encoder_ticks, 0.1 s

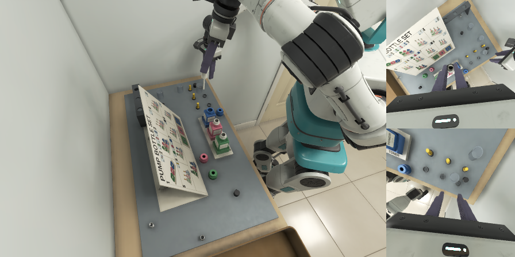R joints 109 38 -122 87 107 -72 -3, 520 -239 117, 0 1 -100, 71 -71 0, 43. L joints 133 14 -107 83 118 -86 68, 493 45 363, 26 3 -97, 8 -100 -1, 21. Torso joints 367. Base. Camera 400 592 754, 15 -57 -81, -97 -23 -1
3287,2480,664,3037,3265,1234,2014,43,3562,2209,825,2998,3386,1075,2823,21,367,0,0,2048

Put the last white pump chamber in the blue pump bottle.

3288,2481,664,3037,3266,1233,2013,43,3545,2183,795,3084,3366,1149,2969,16,366,0,0,2048
